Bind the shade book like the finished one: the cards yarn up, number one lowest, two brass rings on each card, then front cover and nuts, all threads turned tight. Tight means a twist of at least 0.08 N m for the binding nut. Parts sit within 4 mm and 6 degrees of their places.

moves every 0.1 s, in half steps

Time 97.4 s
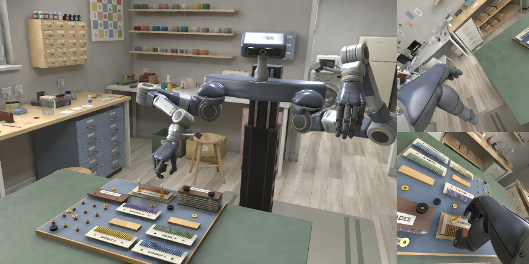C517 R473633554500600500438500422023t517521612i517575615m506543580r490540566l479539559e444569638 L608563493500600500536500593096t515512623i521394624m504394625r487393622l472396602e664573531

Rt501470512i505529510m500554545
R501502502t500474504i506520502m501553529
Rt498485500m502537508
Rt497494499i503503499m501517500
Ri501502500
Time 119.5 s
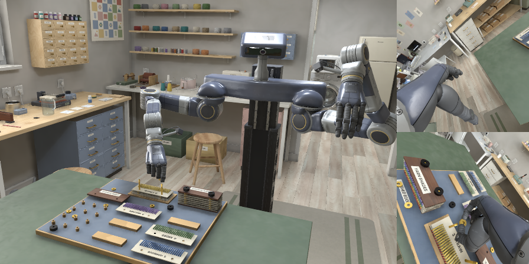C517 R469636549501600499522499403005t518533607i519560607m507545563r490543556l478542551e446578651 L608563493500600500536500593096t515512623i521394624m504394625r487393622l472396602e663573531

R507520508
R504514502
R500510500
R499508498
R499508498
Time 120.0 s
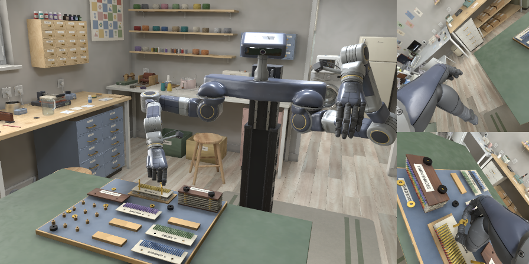C517 R469639549502600499522498403005t518533607i519560607m507545563r490543556l478542551e446581651 L608563493500600500536500593096t515512623i521394624m504394625r487393622l472396602e663573531

R499508498
R500508500
R502508503
Rt502512494
hold
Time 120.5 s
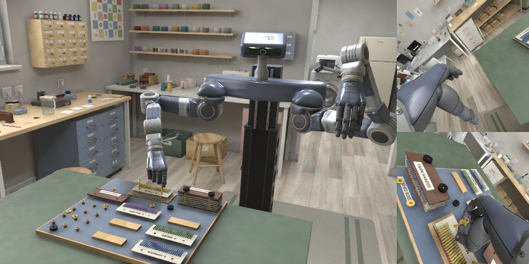C517 R469641549502600499522498403005t518533607i519560608m507545563r490543556l478542551e446582651 L608563493500600500536500593096t515512623i521394624m504394625r487393622l472396602e663573531

hold
R501516502
R501534502
R501540502e499512494
R501538502t501509495i501492496
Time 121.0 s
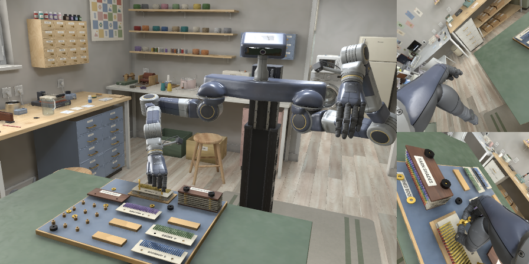C517 R469646549502600499522498403005t519533607i519560608m507545563r490543556l478542551e446584650 L608563493500600500536500593096t515512623i521394624m504394625r487393622l472396602e663573531

R501524502t500503499i500497499
Rt500499500i500501500
Rt500498500i500502500
Rt500496501i500504500
Rt500495501i500505500
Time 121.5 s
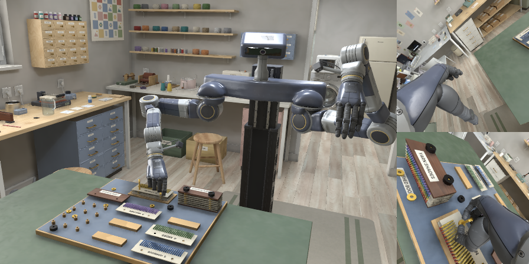C517 R469649549502600499522498403007t519531607i519562608m507545563r490543556l478542551e446586650 L608563493500600500536500593096t515512623i521394624m504394625r487393622l472396602e663573531

Rt499496500i499505500m500499505r500498504l500498503
Rm500498507l501497505
Ri499502500m500498508r500498507l501498506
Ri499501500m500500506r500500504
Rm500501504r500500502l500500504
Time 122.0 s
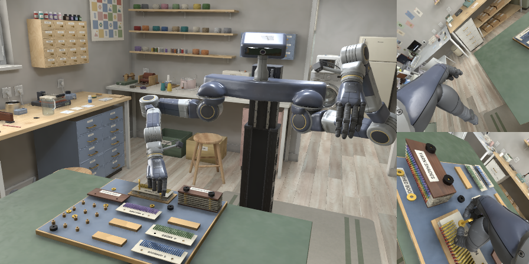C517 R469649549502600499522498403013t518527607i518567608m506543572r490541562l479540557e446586650 L608563493500600500536500593096t515512623i521394624m504394625r487393622l472396602e663573531

Rr500500502l500500502
Rl500500502
Rm500500501r500500502
Rr500500502
R501498502
R501480502r500499501
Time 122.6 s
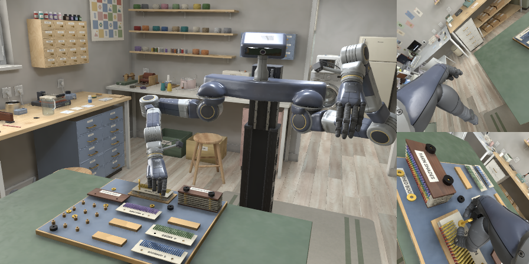C517 R469648549502600499522498403014t518527607i517567608m506543574r490541565l478540559e446586650 L608563493500600500536500593096t515512623i521394624m504394625r487393622l472396602e663573531

R498458504
R484444508
R462444514500496500500
R433470524500494500500e510498524
R410498533500492500500e512516528
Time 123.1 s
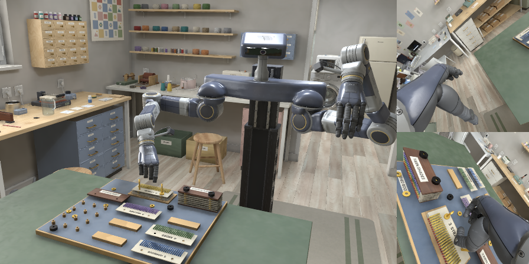C517 R458637553502600499525498403014t518527607i517567608m506543574r490540566l478540559e447582655 L608563493500600500536500593096t515512623i521394624m504394625r487393622l472396602e663573531

R398516536501490502500e510528520
R396524537501490502500e506530510
R396526537501490502500e503528501
R396524537501490502500e498524489
R399526535501490502500e494514483
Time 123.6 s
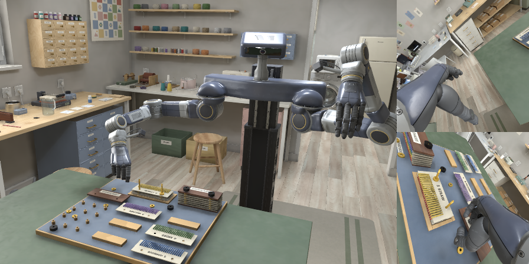C517 R429643563502600499534499406014t518527607i517567608m506543574r490540566l478540559e449591657 L608563493500600500536500593096t515512623i521394624m504394625r487393622l472396602e663573531

R408530534502492503500
R433532524502494503500
R462530514501496502500
R485520507
R498506504
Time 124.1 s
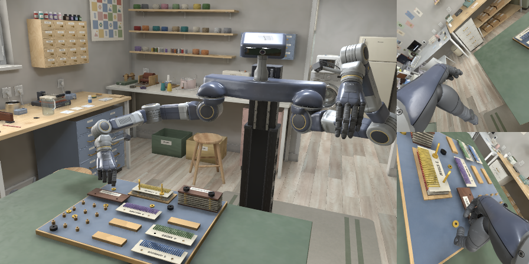C517 R417649568501600500538500408014t518527607i517567608m506543574r490540566l478540559e448595652 L608563493500600500536500593096t515512623i521394624m504394625r487393622l472396602e663573531

hold
hold
R505516501
R511528503
R509530504
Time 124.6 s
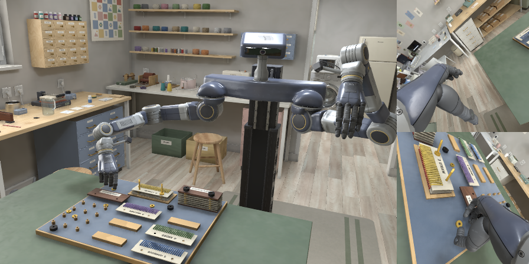C517 R418653568500600500538500408014t518527607i517567608m506543574r490540566l478540559e448597653 L608563493500600500536500593096t515512623i521394624m504394625r487393622l472396602e663573531

R504524502498500501500e500502500
R501520502e499500498
R501518502
hold
Rt499500500
Rt500505500i500496501
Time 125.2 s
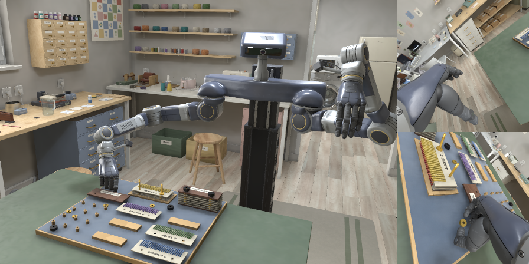C517 R418657568500600500538500407014t518527606i517567607m506543574r490540566l478540559e449598653 L608563493500600500536500593096t515512623i521394624m504394625r487393622l472396602e663573531

hold
R501506502i500496501
Ri501495500
hold
Rt500502500i501496500
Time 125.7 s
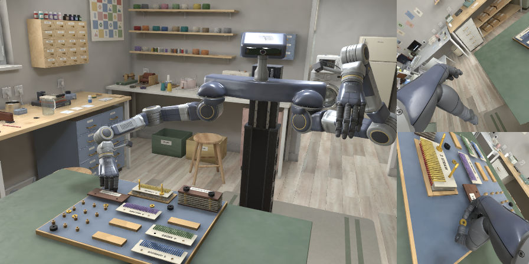C517 R418657568500600499538499407006t518532606i518561607m507543574r490540566l478540559e449598653 L608563493500600500536500593096t515512623i521394624m504394625r487393622l472396602e663573531

Rt500498500i500500501
Rt500502499i500497499m500500499r500500499l501500499
Rt501507496i501493496m500500497r500500497l501500497
Rt501511495i501490495
Rm500500497r500500497
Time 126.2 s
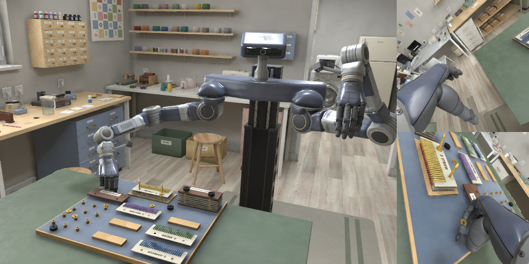C517 R418657568500600499538499407005t518532606i518560607m507544572r490540563l479540557e449598653 L608563493500600500536500593096t515512623i521394624m504394625r487393622l472396602e663573531

Rt501511495i502489495m500500497r500500497l500500498
Rm500500497l500500498
Rm500500497r500500497l500500498
Rm500500497r500500497l500501498
R499502503
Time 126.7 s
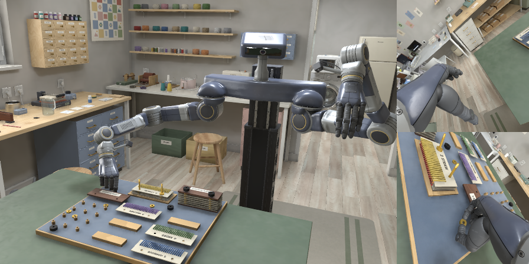C517 R418657568500600499538499408004t518533606i518560607m507544567r490540559l479540554e449598653 L608563493500600500536500593096t515512623i521394624m504394625r487393622l472396602e663573531

R499492503m500500497r500501498l500501498
R501484502
R507478500
R520472495500502500500m500501498r499501499l500501499
R539464488500508500500
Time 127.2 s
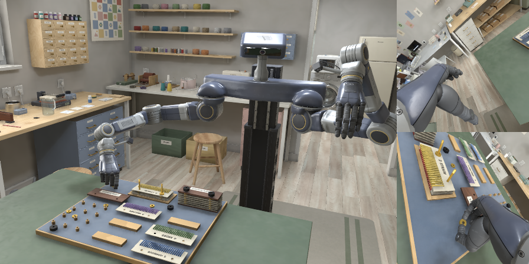C517 R420652567500600500538500407004t518533606i518560607m507544564r490541557l478541552e449596654 L608563493500600500536500593096t515512623i521394624m504394625r487393622l472396602e663573531

R559456481500510500500e503468521
R573452477500512500500r500502499l500500499e502460520
R576452475500514500500e501460513
R578454474500514500500e500462507
R567462479500512500500e499460505
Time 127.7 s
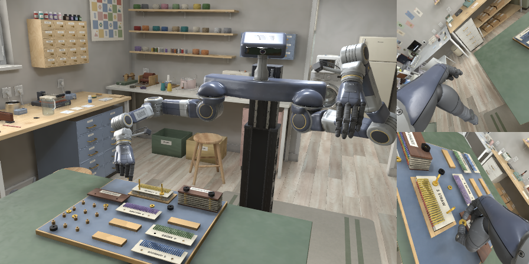C517 R438639561499600500526500404005t518533606i518560607m507545563r490543556l478542551e450587659 L608563493500600500536500593096t515512623i521394624m504394625r487393622l472396602e663573531

R549472485499508498500
R528484492499504498500
R510494497
R503500501
hold
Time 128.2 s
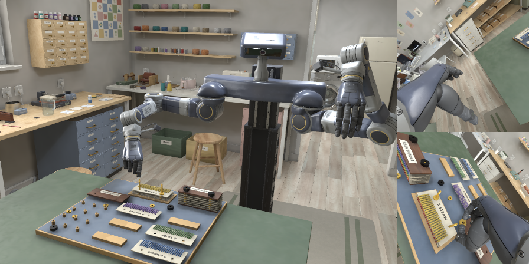C517 R445635558500600500522500403005t518533606i518560607m507545563r490543556l478542551e449583659 L608563493500600500536500593096t515512623i521394624m504394625r487393622l472396602e663573531

hold
R506512506501500495500
R510520508501500490500
R506520506
R502514503
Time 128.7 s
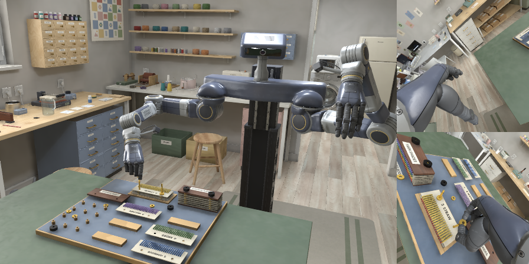C517 R446638559505600500523499403005t518533606i518560607m507545563r490543556l478542551e450586660 L608563493500600500536500593096t515512623i521394624m504394625r487393622l472396602e663573531

R500510500
R501510497
R501508497
R500506500
R499506503
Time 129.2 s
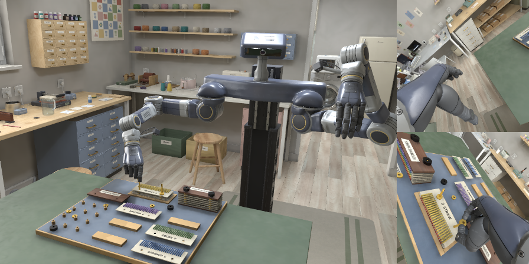C517 R446640558504600500523499403005t518533606i518560607m507545563r490543556l478542551e449587659 L608563493500600500536500593096t515512623i521394624m504394625r487393622l472396602e663573531

R501508502
R501506502
hold
hold
R501516502e500500500
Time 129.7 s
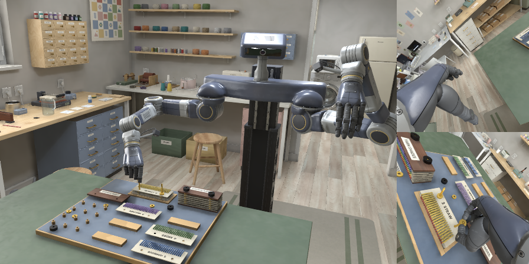C517 R446641558504600500523499403005t518533606i518560607m507545563r490543556l478542551e450588659 L608563493500600500536500593096t515512623i521394624m504394625r487393622l472396602e663573531

R501532502e500508496
R501540502e501516497
R501538502t501508496i502492496e501516497
R501524502t500503499i500497499
R501508502500500500500t500499500i500501500
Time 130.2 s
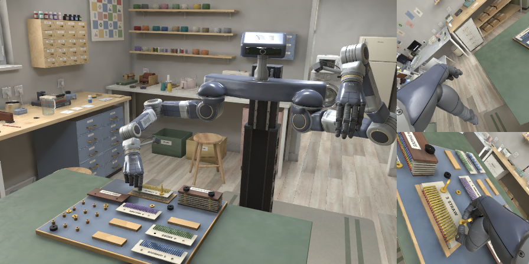C517 R446649558505600500522499403005t518532607i518560607m507545563r490543556l478542551e450591659 L608563493500600500536500593096t515512623i521394624m504394625r487393622l472396602e663573531

Rt500497501i499502500
Rt500496500i500504500
Rt500494501i499506500m500499503r500499502l500499502
Rt499496500i499505500m500499507r500499504l500499503
Rm500499508r500497505l501498506
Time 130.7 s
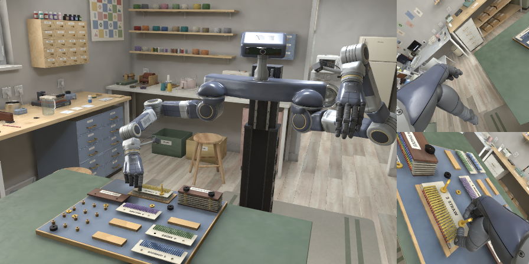C517 R446649558505600500522499403014t517526607i517566607m507543568r490542559l478541553e450591658 L608563493500600500536500593096t515512623i521394624m504394625r487393622l472396602e663573531

Rt500500499m500500506r500499506l501499504
Ri500501500m500500505r500500504l500500503
Rr500501503l500500502
Rr500500502
Rr500500502l501500502
R501498502t500498500i500502500
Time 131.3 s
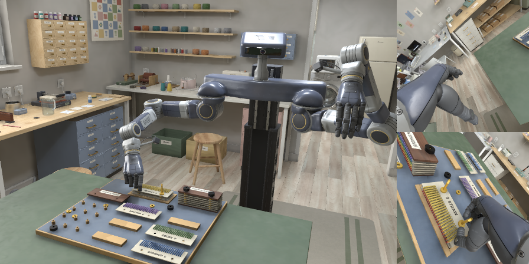C517 R446649558505600500522499403014t518527606i517567607m507543574r490541565l478540558e450591659 L608563493500600500536500593096t515512623i521394624m504394625r487393622l472396602e663573531

R501484502r500499501l500500501
R501466502500502500500r500499501l500499501
R501452502499512503500
R501446502499522503500e502450511
R501452502499530503500e503444512
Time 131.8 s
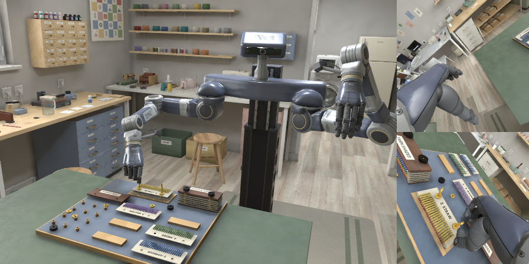C517 R446639558503600500514499401017t518525606i517569608m507543574r490540566l478539560e450585660 L608563493500600500536500593096t515512623i521394624m504394625r487393622l472396602e663573531

R501464502500532504500e505444513
R499472503500532504500e506446506
R499478503499530503500e507450503
R501488502499518503500
hold
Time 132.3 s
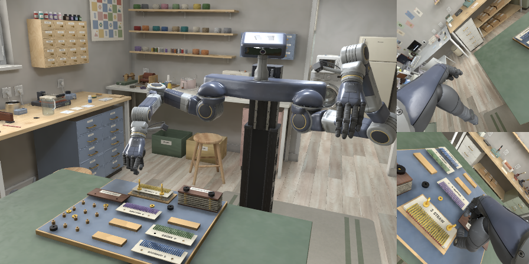C517 R446632559500600500488499401017t518525606i517569608m507543574r490540566l478539560e452572662 L608563493500600500536500593096t515512623i521394624m504394625r487393622l472396602e663573531

hold
hold
Rt499499501i500501502m499500501
Rt500494509i499509511m499501512
Rt502482516i501522517m498510532
Rt499470516i503531514m499538547
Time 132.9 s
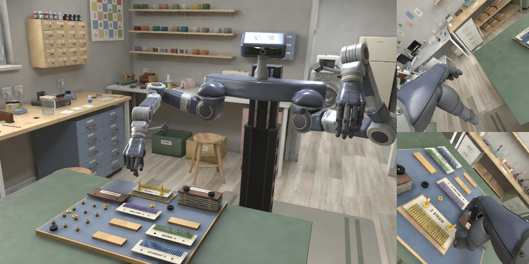C517 R446632559500600500488500401029t518518615i516580619m506544588r490540566l478539560e452572662 L608563493500600500536500593096t515512623i521394624m504394625r487393622l472396602e663573531

Rt498470508i506525505m501559537
Rt498482501i506512500m502545519
Rt498492498i504504499m502526502
Rm500512500
hold
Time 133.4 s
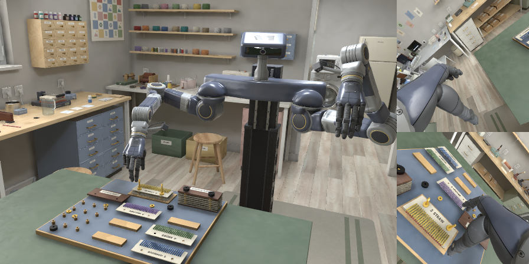C517 R446632559500600500488500401096t515489623i523605624m506602625r490540566l478539560e452572662 L608563493500600500536500593096t515512623i521394624m504394625r487393622l472396602e663573531

hold
R510504485500502500500t500508501i500492501m500489499
R519506465500504500500t500511501i500488501
R532510441500506500500t500514501i500487501m500489500
R543512423500508500500t500511500i500490500m500494500
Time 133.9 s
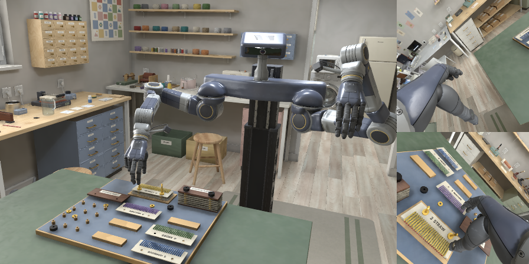C517 R449633551500600500485500401081t515499624i523594626m506595625r490540566l478539560e448570654 L608563493500600500536500593096t515512623i521394624m504394625r487393622l472396602e663573531

R549514415500508500500t500505500i500496500m500495500e472480398
R550514412500510500500t500503500i500497500m500495500e478484390
R551512411500510500500t500505500m500498500e484496388
R551512414498510501500t500511500i500496500m500497500r500500498l501500498e493506390
R551514414498510501500t500503500i500499500r500501500l501500500e501508392
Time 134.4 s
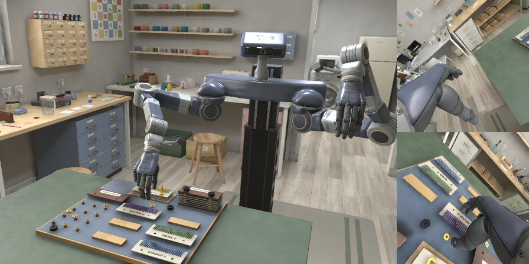C517 R462636526500600500477500403065t515509624i523588626m506589625r490540566l479539559e442569625 L608563493500600500536500593096t515512623i521394624m504394625r487393622l472396602e663573531

R549514415500508500500t500497500m500499500r500500501e512508388
R548514413500508500500r500500501l500500501e520508393
R550514412498510501500e525514398
R550514412498510501500e534516401
R549514415498508501500e541514405
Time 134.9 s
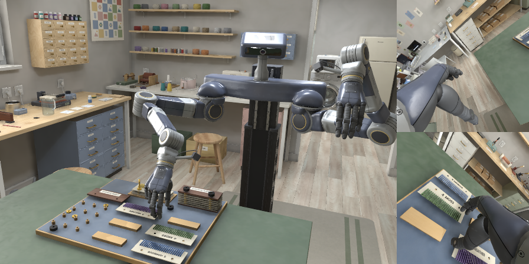C517 R476640502500600501468501405066t515506624i523588626m506588625r490540566l479539560e448573596 L608563493500600500536500593096t515512623i521394624m504394625r487393622l472396602e663573531

R544514422498508501500e545516415
R537514433500508500500e544514429
R525514457
R512516481497502499500
R502510496
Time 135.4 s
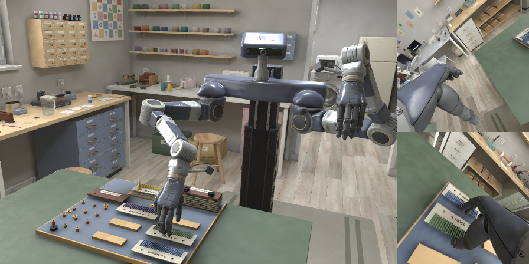C517 R484644486500600500463500407067t515506624i523588626m506588625r490540566l479539560e457577580 L608563493500600500536500593096t515512623i521394624m504394625r487393622l472396602e663573531

hold
hold
hold
R498514501
R498526501
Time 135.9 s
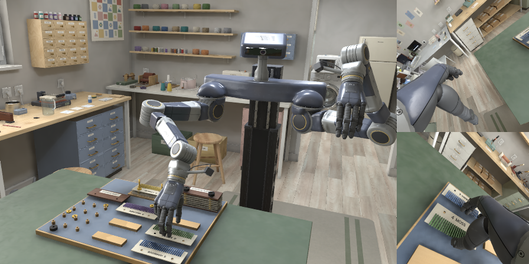C517 R484645486500600500463500407067t515506624i523588626m506588625r490540566l479539560e457578579 L608563493500600500536500593096t515512623i521394624m504394625r487393622l472396602e663573531

R500528500500502500500
R501522502
R499516503
R499512503
hold
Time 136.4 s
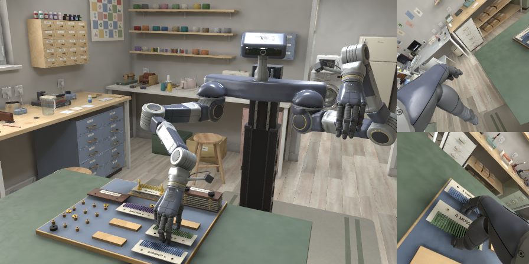C517 R484650486500600500462500407067t515506624i523588626m506588625r490540566l479539560e458581579 L608563493500600500536500593096t515512623i521394624m504394625r487393622l472396602e663573531

hold
R499502503t500504500i500497500m500496500
Rt500505500i500496500m500495500
Rt500505500
Rt500505500i500496500m500495500
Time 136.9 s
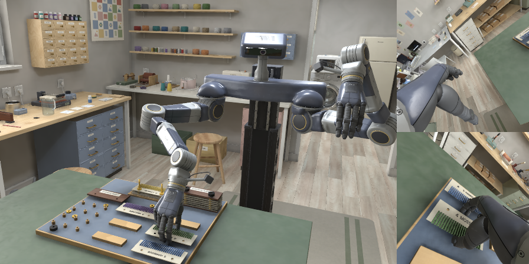C517 R484651486500600500462500407059t515510624i523584626m506583625r490540566l479539560e458581579 L608563493500600500536500593096t515512623i521394624m504394625r487393622l472396602e663573531

Ri500496500
Rt500502500i500499500m500499500
Rt500507500i500499500m500498500r500500497l500501498
Rl501500497
Rt500508499i500497499m500496499r500500497l501500497
Rm500495499r500500497l501500498
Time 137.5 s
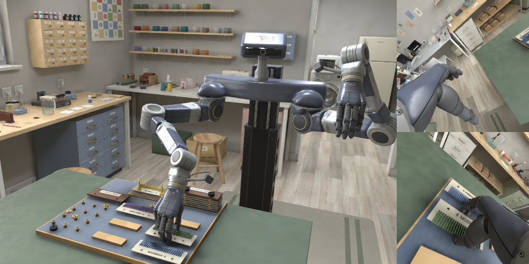C517 R484651486500600500462500407055t515513624i524582625m506582625r490540563l479539557e458581579 L608563493500600500536500593096t515512623i521394624m504394625r487393622l472396602e663573531

Ri500496500r500500497l500500498
Rr500500497l500500498
hold
R499500503r500501498l500501498
R499492503
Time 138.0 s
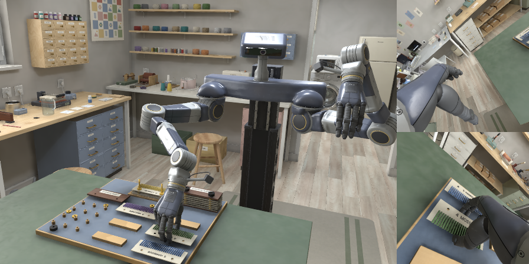C517 R484650486500600500462500407054t515512624i524582626m506582625r491540559l479540554e458581579 L608563493500600500536500593096t515512623i521394624m504394625r487393622l472396602e663573531

R499484503e500486500
R498480508r499501498l500501499e500480500
R494480517
R479478543
R465476570500498500500
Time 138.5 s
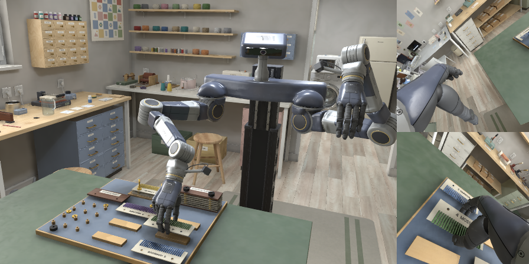C517 R481645492500600500463500407054t515512624i524582626m506582625r490541558l478541552e455577583 L608563493500600500536500593096t515512623i521394624m504394625r487393622l472396602e663573531

R456478589e455472581
R454480598e458472590
R453482600e464474599
R453482600e473472603
R452480599e480472610
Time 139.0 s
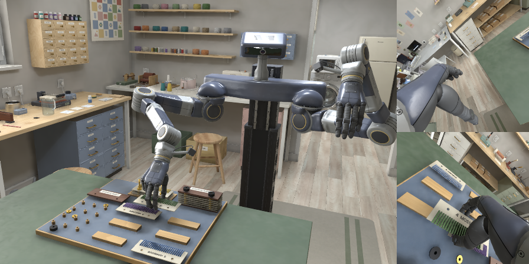C517 R468639518500600499463499407054t515512624i524582626m506582625r490541557l478541552e444570609 L608563493500600500536500593096t515512623i521394624m504394625r487393622l472396602e663573531

R452480599502498499500e490476611
R452482599e499476615
R456482594e509476609
R466486576e515478587
R476492554
